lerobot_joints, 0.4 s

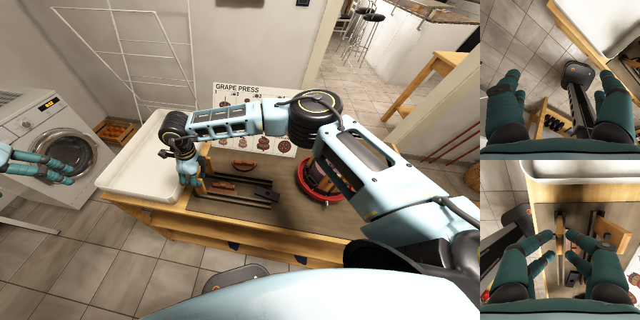R joints 91 4 -101 80 -87 80 -80, 450 58 983, 0 0 -100, 91 -42 0, 17, tips 19 -17 131, 19 16 130, -19 16 130, -19 -16 130. L joints 104 82 -84 111 -81 107 -44, 401 381 1151, 1 0 -100, 27 -96 0, 112, tips 19 66 131, 19 -66 131, -19 -66 131, -19 66 131. Torso joints 768. Base. Camera 127 -16 1461, 60 -15 -79, -25 -97 0
{"right_j1.pos": 91.1, "right_j2.pos": 3.7, "right_j3.pos": -100.5, "right_j4.pos": 79.6, "right_j5.pos": -87.1, "right_j6.pos": 79.9, "right_j7.pos": -79.7, "right_grip.pos": 15, "right_thumb_x.pos": 18.7, "right_thumb_y.pos": -17.4, "right_thumb_z.pos": 130.5, "right_index_x.pos": 18.6, "right_index_y.pos": 15.8, "right_index_z.pos": 130.2, "right_middle_x.pos": -18.6, "right_middle_y.pos": 16.0, "right_middle_z.pos": 130.0, "right_ring_x.pos": -18.6, "right_ring_y.pos": -15.8, "right_ring_z.pos": 130.1, "left_j1.pos": 103.9, "left_j2.pos": 81.7, "left_j3.pos": -83.8, "left_j4.pos": 111.0, "left_j5.pos": -80.9, "left_j6.pos": 107.5, "left_j7.pos": -43.6, "left_grip.pos": 100, "left_thumb_x.pos": 18.6, "left_thumb_y.pos": 66.1, "left_thumb_z.pos": 131.0, "left_index_x.pos": 18.6, "left_index_y.pos": -66.1, "left_index_z.pos": 131.0, "left_middle_x.pos": -18.6, "left_middle_y.pos": -66.1, "left_middle_z.pos": 131.0, "left_ring_x.pos": -18.6, "left_ring_y.pos": 66.1, "left_ring_z.pos": 131.0, "t1.pos": 768.0, "forward.pos": 0.0, "left.pos": 0.0, "turn_left.pos": 0.0}

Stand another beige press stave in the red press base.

{"right_j1.pos": 90.0, "right_j2.pos": 3.5, "right_j3.pos": -101.3, "right_j4.pos": 79.3, "right_j5.pos": -88.0, "right_j6.pos": 78.7, "right_j7.pos": -79.7, "right_grip.pos": 4, "right_thumb_x.pos": 18.7, "right_thumb_y.pos": -9.7, "right_thumb_z.pos": 131.3, "right_index_x.pos": 18.6, "right_index_y.pos": 9.6, "right_index_z.pos": 131.4, "right_middle_x.pos": -18.6, "right_middle_y.pos": 9.8, "right_middle_z.pos": 131.3, "right_ring_x.pos": -18.6, "right_ring_y.pos": -9.7, "right_ring_z.pos": 131.4, "left_j1.pos": 103.9, "left_j2.pos": 81.7, "left_j3.pos": -83.8, "left_j4.pos": 111.0, "left_j5.pos": -80.9, "left_j6.pos": 107.5, "left_j7.pos": -43.6, "left_grip.pos": 100, "left_thumb_x.pos": 18.6, "left_thumb_y.pos": 66.1, "left_thumb_z.pos": 131.0, "left_index_x.pos": 18.6, "left_index_y.pos": -66.1, "left_index_z.pos": 131.0, "left_middle_x.pos": -18.6, "left_middle_y.pos": -66.1, "left_middle_z.pos": 131.0, "left_ring_x.pos": -18.6, "left_ring_y.pos": 66.1, "left_ring_z.pos": 131.0, "t1.pos": 768.1, "forward.pos": 0.1, "left.pos": 0.1, "turn_left.pos": 0.0}
